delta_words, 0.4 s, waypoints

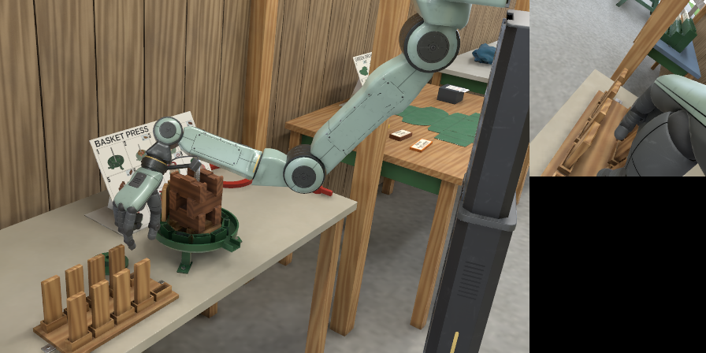R -236 750 1253, 7 100 -5, -60 0 -80, 26, tips 20 25 149, 20 88 150, 8 53 89, -13 48 79. Base. Camera 930, 3 41 91, 100 -8 0

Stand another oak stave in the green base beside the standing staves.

R right 8 down 10 near 42 tipaway 0t500501500i500500500m500500500r500500499 B500500500
